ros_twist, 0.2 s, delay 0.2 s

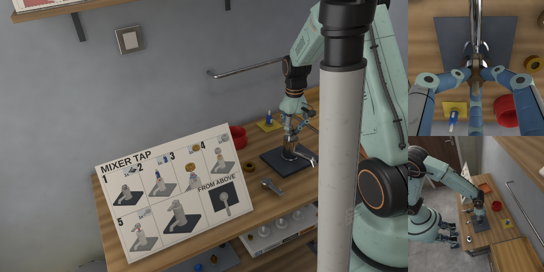R 446 -117 140, 1 0 -100, 47 88 0, 17, tips 0 -16 146, 14 8 146, -15 8 146. Base. Camera -293 495 777, 78 -28 -56, -41 -91 -11

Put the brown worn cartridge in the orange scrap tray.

twist: {linear: {x: 0.002, y: 0.000, z: 0.114}, angular: {x: 0.00, y: 0.00, z: 0.00}}
gripper: {position: 0.002}
thumb: {thumb_x: 0.000, thumb_y: 0.000, thumb_z: 0.000}
index: {index_x: 0.000, index_y: 0.000, index_z: 0.000}
middle: {middle_x: 0.000, middle_y: 0.000, middle_z: 0.000}
cmd_vel: {linear: {x: 0.000, y: 0.000}, angular: {z: 0.00}}
